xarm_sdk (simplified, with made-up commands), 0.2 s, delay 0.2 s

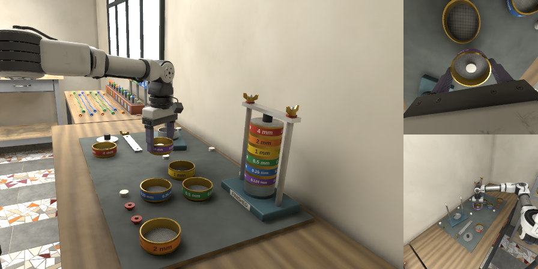R 759 -64 955, 1 0 -100, -72 -70 0, 80. Base. Camera 698 -916 1264, 21 93 -30, 98 -20 5
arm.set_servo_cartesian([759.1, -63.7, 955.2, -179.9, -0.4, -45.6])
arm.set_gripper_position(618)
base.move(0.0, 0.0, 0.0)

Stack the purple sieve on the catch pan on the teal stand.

arm.set_servo_cartesian([734.1, 39.1, 958.6, -179.8, -0.1, -45.6])
arm.set_gripper_position(541)
